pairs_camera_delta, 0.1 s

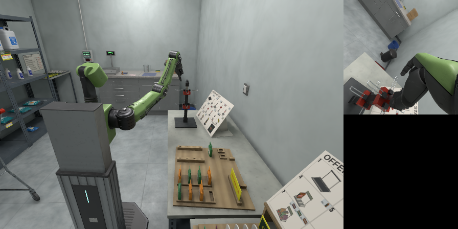R 72 -295 1413, 34 86 39, 1 -42 91, 42, tips 16 7 124, 15 86 125, 7 43 74, -10 41 66. Base. Camera 1579, 1 -91 -42

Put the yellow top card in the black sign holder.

position x=-2 y=-1 z=+0 rotation rx=-0.2 ry=+0.0 rz=+0.1 grip=+1 thumb thumb_x=+0 thumb_y=+0 thumb_z=+0 index index_x=+0 index_y=+0 index_z=+0 middle middle_x=+0 middle_y=+0 middle_z=-1 ring ring_x=+0 ring_y=+0 ring_z=+0 | base forward=+0 left=+0 turn_left=+0.0
